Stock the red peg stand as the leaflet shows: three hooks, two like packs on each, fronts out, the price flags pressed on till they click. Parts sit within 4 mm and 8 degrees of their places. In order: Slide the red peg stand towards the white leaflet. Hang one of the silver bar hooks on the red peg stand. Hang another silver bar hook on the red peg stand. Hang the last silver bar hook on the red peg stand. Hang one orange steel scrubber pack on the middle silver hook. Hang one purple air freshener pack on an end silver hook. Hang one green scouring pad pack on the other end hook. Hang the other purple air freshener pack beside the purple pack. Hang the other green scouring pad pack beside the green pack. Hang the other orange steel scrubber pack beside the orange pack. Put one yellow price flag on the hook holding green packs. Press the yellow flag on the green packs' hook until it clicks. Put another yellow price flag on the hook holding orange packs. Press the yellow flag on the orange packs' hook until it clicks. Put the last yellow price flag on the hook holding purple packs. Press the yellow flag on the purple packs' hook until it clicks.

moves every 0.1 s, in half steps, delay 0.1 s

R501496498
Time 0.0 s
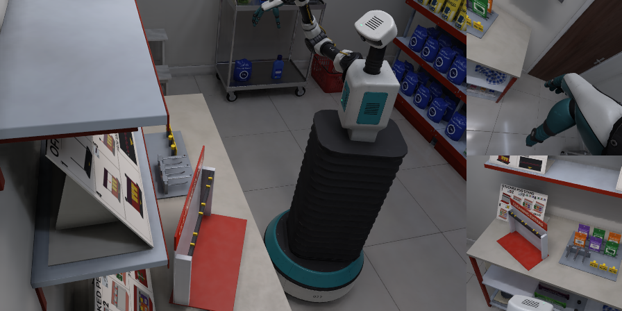C540 R562712745500600500400500502096t515488623i521606624m504606625r487607622l472604602e629730751

B500502503
B502506510
B504512520
R496494491 B505518531
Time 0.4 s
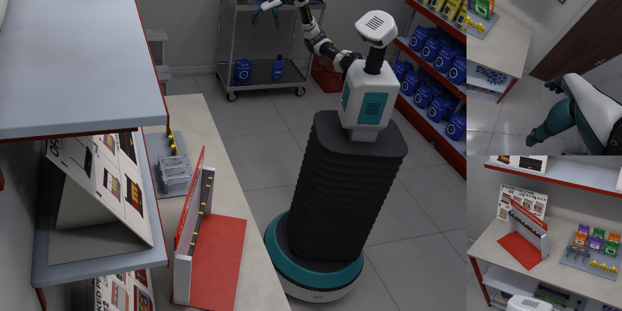C540 R560712743500600499400500501096t515488623i521606624m504606625r487607622l472604602e628730750

B506525542
B508531552
B509535559
B509540567
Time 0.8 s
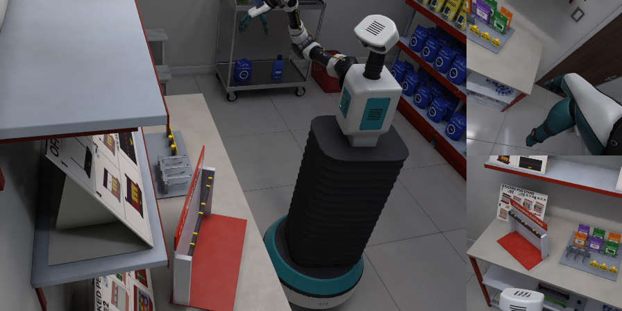C540 R543712717500600500401500488096t515488623i521606624m504606625r487607622l472604602e611730736

B509543572
B510547578
B511549582
B511550584
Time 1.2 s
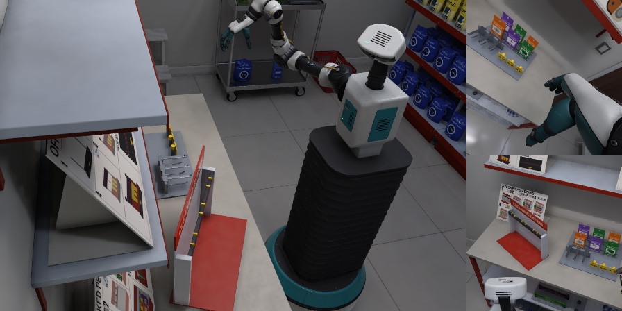C540 R523712672500600500406500467096t515488623i521606624m504606625r487607622l472604602e586730705

B511550583
B511550583
B511549582
B510547579
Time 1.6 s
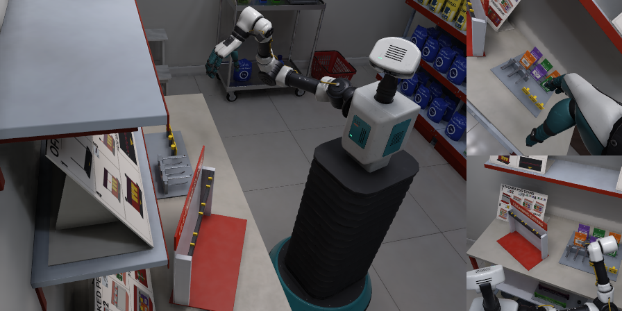C540 R512712617500600500416500445096t515488623i521606624m504606625r487607622l472604602e566730665

B510544573
B509540566
B508536560
B507530551
